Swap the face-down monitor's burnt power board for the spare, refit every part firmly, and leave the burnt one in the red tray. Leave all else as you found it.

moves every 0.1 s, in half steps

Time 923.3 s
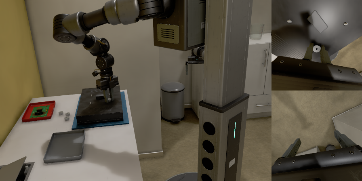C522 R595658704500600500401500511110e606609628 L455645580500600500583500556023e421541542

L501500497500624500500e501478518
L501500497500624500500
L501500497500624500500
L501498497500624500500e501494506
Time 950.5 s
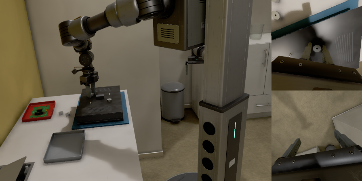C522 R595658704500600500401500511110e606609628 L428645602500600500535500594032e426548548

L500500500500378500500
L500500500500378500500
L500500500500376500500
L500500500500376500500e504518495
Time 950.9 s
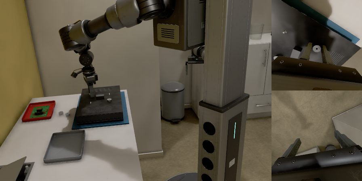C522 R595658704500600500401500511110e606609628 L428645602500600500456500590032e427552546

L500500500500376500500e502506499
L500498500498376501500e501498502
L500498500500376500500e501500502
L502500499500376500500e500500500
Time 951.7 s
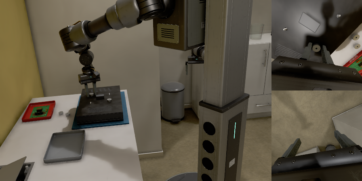C522 R595658704500600500401500511110e606609628 L428645602500600500414500448032e427553546

L502500499500384500500
L499498503500422500500
L500500500500466500500
L500500500
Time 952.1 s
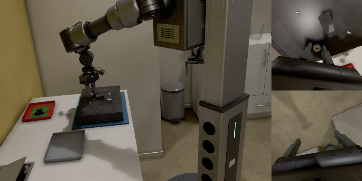C522 R595658704500600500401500511110e606609628 L428645602500600500445500416032e427554546

hold
hold
L500500500500522500488
L500500500500548500500e496486505
L500500500500582500500
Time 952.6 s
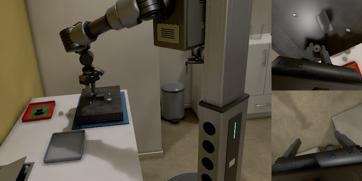C522 R595658704500600500401500511110e606609628 L428645602500600500434500425024e427553546

L500500500500608500500
L500500500500622500500
L500500500500626500500e494472510
L500500500500624500500
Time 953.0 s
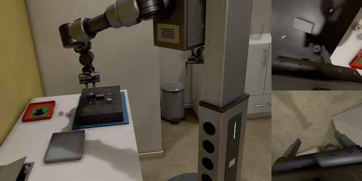C522 R595658704500600500401500511110e606609628 L428645602500600500401500490024e426549548

L500498500500626500500
L500498500500624500500
L500498500498624501500
L500498500498624501500e499468514
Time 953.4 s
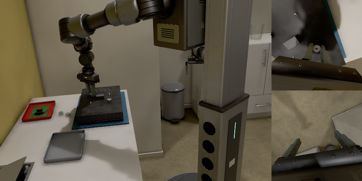C522 R595658704500600500401500511110e606609628 L428645602500600500426500567024e425544550

L500498500500624500500
L500498500500626500500
L502498499500626500500e501468518
L502498499500624500500
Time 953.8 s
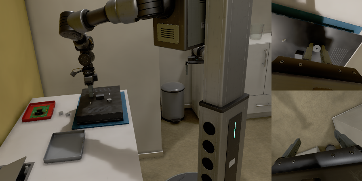C522 R595658704500600500401500511110e606609628 L428645602500600500501500600024e425539553

L502498499500624500500
L502498499500626500500
L502498499500626500500e501486506
L502498499500624500500e500498504
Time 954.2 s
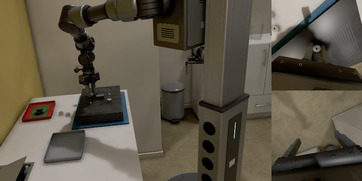C522 R595658704500600500401500511110e606609628 L428645602500600500575500566024e426534556

L502498499500624500500e499502498
L499498498500624500500e500498504
L499498498500624500500e500498500
L499498498500624500500e499502498
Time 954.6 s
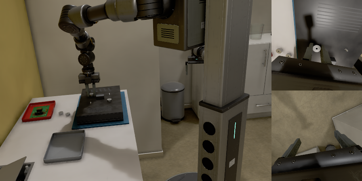C522 R595658704500600500401500511110e606609628 L428645602500600500599500489024e426534556

L499498498500624500500e499502498
L499498498500626500500e499500498
L499498498500618500500e499502498
L499498498500580500500
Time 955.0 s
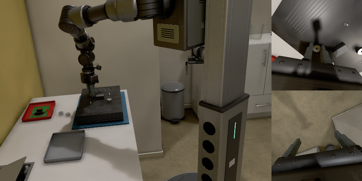C522 R595658704500600500401500511110e606609628 L428645602500600500560500420024e426534556

hold
hold
hold
L499498498500478500510
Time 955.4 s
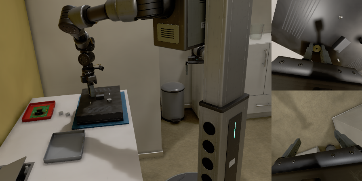C522 R595658704500600500401500511110e606609628 L428645602500600500547500412024e426534556

L499498498500452500508
L499498498498420501500
L500498500500400500500
L503500501500388500500
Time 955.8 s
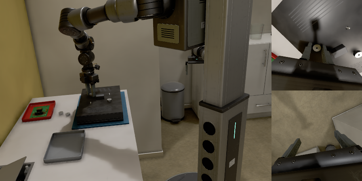C522 R595658704500600500401500511110e606609628 L428645602500600500581500441032e425537554

L502500499500384500500
L500500500500384500500
L500500500501384502500
L500500500500384500500
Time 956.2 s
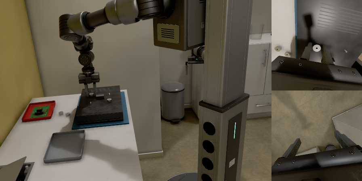C522 R595658704500600500401500511110e606609628 L428645602500600500599500515032e425543550

L500500500500386500500
L500500500500386500500
L502502499500386500500
L500500500500382500500
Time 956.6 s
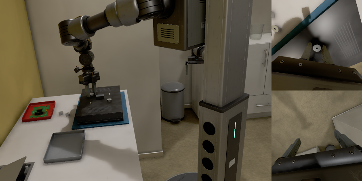C522 R595658704500600500401500511110e606609628 L428645602500600500561500579032e426548548

L500500500500382500500
L500500500500384500500
L500500500500386500500
L500500500500384500500e503512498
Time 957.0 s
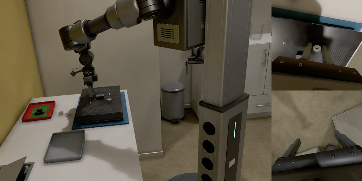C522 R595658704500600500401500511110e606609628 L428645602500600500488500599032e427553546

L500500500500384500500e501500502
L500500500500384500500
L500500500500386500500e501500502
L502500499500386500500
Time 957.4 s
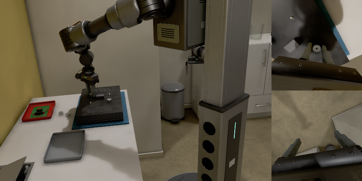C522 R595658704500600500401500511110e606609628 L428645602500600500422500562032e427553546

L500498500500386500500e498492504
L502500499500384500500
L498498501500382500500e499494503
L502500499500384500500
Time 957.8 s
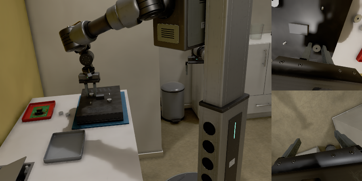C522 R595658704500600500401500511110e606609628 L428645602500600500400500490032e427553546

L500500500500384500500e499496503
L502502499502384499500
L498498501502392499500
L500500500500426500500
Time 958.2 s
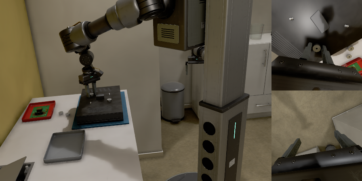C522 R595658704500600500401500511110e606609628 L428645602500600500435500424032e427555545

hold
hold
hold
L500498500500522500488
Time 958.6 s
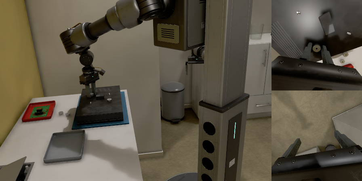C522 R595658704500600500401500511110e606609628 L428645602500600500446500416032e428555546

L500498500500548500500
L500500500500584500500e493478504
L500500500500608500500
L500500500500622500500
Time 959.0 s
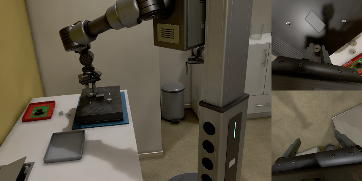C522 R595658704500600500401500511110e606609628 L428645602500600500413500450023e427552546

L500500500500624500500
L500500500500626500500
L500500500500624500500e495468515
L500500500498624501500
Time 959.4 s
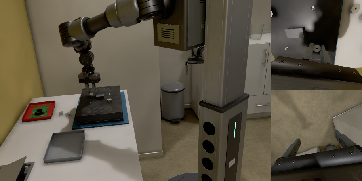C522 R595658704500600500401500511110e606609628 L428645602500600501405500530023e426548548

L500500500498626501500
L500500500498626501500
L500500500500624500500
L500500500500626500500
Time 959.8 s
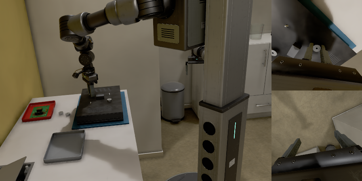C522 R595658704500600500401500511110e606609628 L428645602500600500458500591023e425542551

L500500500500626500500
L500500500500626500500e501468518
L500500500500624500500
L500500500500626500500
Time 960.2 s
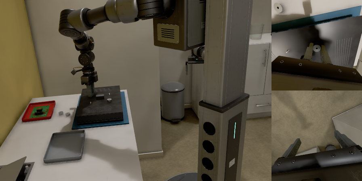C522 R595658704500600500401500511110e606609628 L428645602500600500540500592023e425537554

L500500500498624501500
L500500500498626501500e504486511
L500498500500624500500e500498504
L500498500500626500500e498504497
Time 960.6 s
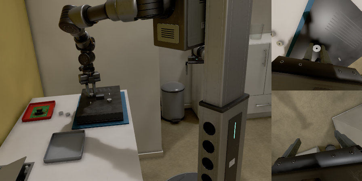C522 R595658704500600500401500511110e606609628 L428645602500600500595500532023e426534556

L500498500500626500500e499500498
L500498500500626500500e500496500
L500498500500624500500e499500498
L500498500500626500500e499498498
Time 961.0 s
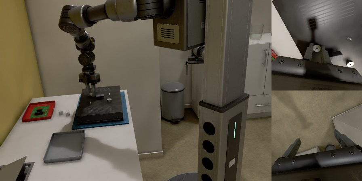C522 R595658704500600500401500511110e606609628 L428645602499600500587500451023e426534556

L500498500500618500500e499500498
L500498500500580500500
L500498500500536500500
hold
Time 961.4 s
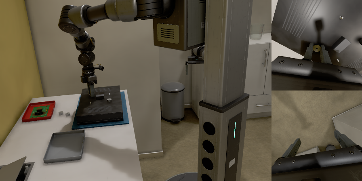C522 R595658704500600500401500511110e606609628 L428645602500600500548500412023e426534556

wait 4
L500496500
hold
hold
L500496500500478500510
L500496500500452500509
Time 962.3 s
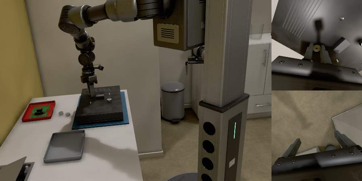C522 R595658704500600500401500511110e606609628 L428645602500600500555500417024e426534556

L500496500500418500500
L501500497500394500500
L499502498500378500500
L499502498500374500500
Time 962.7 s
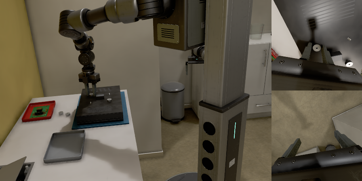C522 R595658704500600500401500511110e606609628 L427645602500600500596500472032e425538553

L500500500500376500500
L502500499500376500500
L502500499500376500500
L500500500500374500500
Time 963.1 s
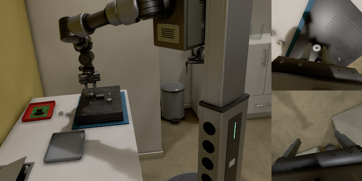C522 R595658704500600500401500511110e606609628 L428645602500600500585500552032e425544550

L500500500500374500500
L500500500500376500500
L500500500500376500500
L500500500500376500500e503518494
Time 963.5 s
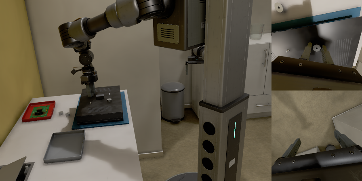C522 R595658704500600500401500511110e606609628 L428645602500600500519500598032e426549547

L502500499500374500500
L500500500500374500500
L500500500500376500500e503512498
L500500500500376500500e503504501
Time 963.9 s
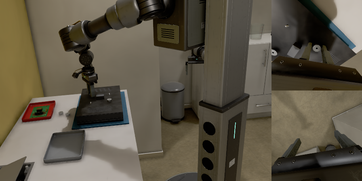C522 R595658704500600500401500511110e606609628 L428645602500600500440500580032e427553546

L500500500500374500500e499496503
L502500499500376500500
L500500500500376500500e500500500
L500500500500376500500e499496503
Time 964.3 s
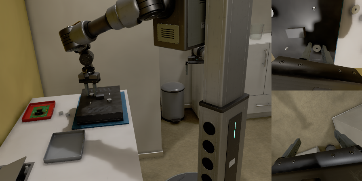C522 R595658704500600500401500511110e606609628 L428645602500600500400500509032e427553546

L500500500500376500500e499496503
L502500499500374500500e500500500
L502500499500374500500
L500498500500382500500e503508498
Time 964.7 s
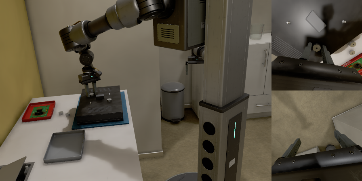C522 R595658704500600500401500511110e606609628 L428645602500600500427500432032e427553546

L500500500500422500500
L498498501500466500500
hold
L500500500500500500500
hold
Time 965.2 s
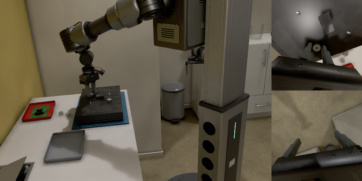C522 R595658704500600500401500511110e606609628 L428645602500600500445500416032e427554546

L500500500500512500482
L502500499500534500500
L500500500500564500500
L500500500500594500500
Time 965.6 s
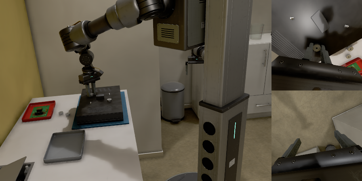C522 R595658704500600500401500511110e606609628 L428645602500600500424500435024e427553546

L500500500500614500500
L500500500500624500500e493472509
L500500500500624500500
L500500500500624500500
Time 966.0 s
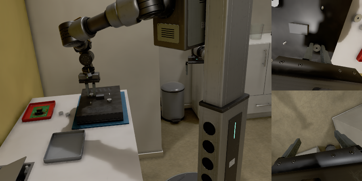C522 R595658704500600500401500511110e606609628 L428645602500600500401500511024e426549548

L499500498500624500500
L499500498500626500500e495474512
L499500498498624501500
L500500500498624501500
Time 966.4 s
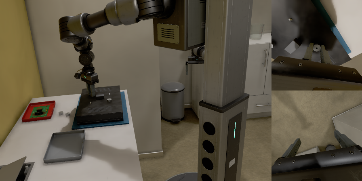C522 R595658704500600500401500511110e606609628 L428645602500600500441500580024e425544550

L500500500498624501500e501472518
L500500500500626500500
L500500500498624501500
L500500500498626501500e504468523
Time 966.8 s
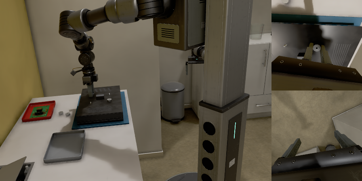C522 R595658704500600500401500511110e606609628 L428645602500600500519500598024e425539552

L500500500498624501500
L500500500500624500500
L500500500500624500500e503488512
L500500500498626501500e502498503
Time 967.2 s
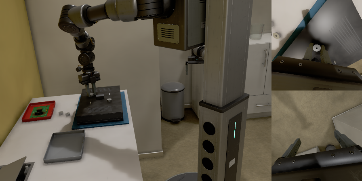C522 R595658704500600500401500511110e606609628 L428645602500600500586500552024e426534556

L500500500498626501500e502500503
L500500500500624500500e500500500
L500500500500604500500e500500500
L500500500500566500500
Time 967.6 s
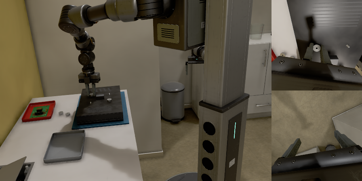C522 R595658704500600500401500511110e606609628 L428645602500600500598500480022e426534556

L500500500500534500500e500502500
L500500500500492500490e500500500
hold
hold
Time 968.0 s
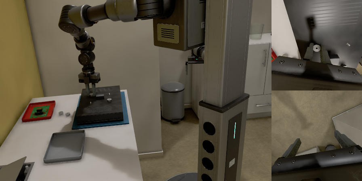C522 R595658704500600500401500511110e606609628 L428645602500600500598500480022e426534556

hold
hold
L500500500500498500516
hold
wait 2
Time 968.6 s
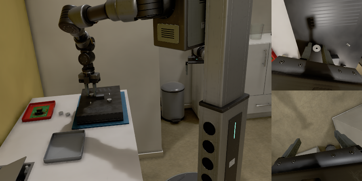C522 R595658704500600500401500511110e606609628 L428645602500600500598500480038e426534556

hold
hold
L499494498500496500500
L495472496500484500500
L486452488500466500500
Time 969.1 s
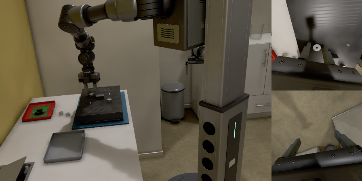C522 R595658704500600500401500511110e606609628 L427643602500600500599500484038e425533555

L459452462500432500500
L432468436500404500500
L412486417500388500500
L408498415500386500500
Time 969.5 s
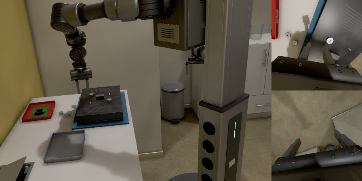C522 R595658704500600500401500511110e606609628 L417636592500600500592500539038e419530542

L411510416500386500500
L418524423500386500500
L437552440500386500500
L458574460500386500500e510560485
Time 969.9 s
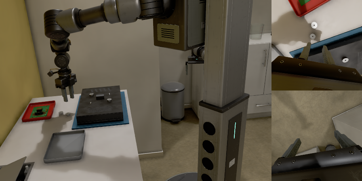C522 R595658704500600500401500511110e606609628 L401641577500600500539500592038e417537529

L479576480500386500500e515562503
L492560495500396500500
L501534502501432502500
hold
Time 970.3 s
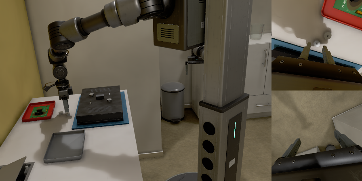C522 R595658704500600500401500511110e606609628 L398653574501600500474500597038e420547530

hold
hold
L500502500500494500500
L500518500500462500500
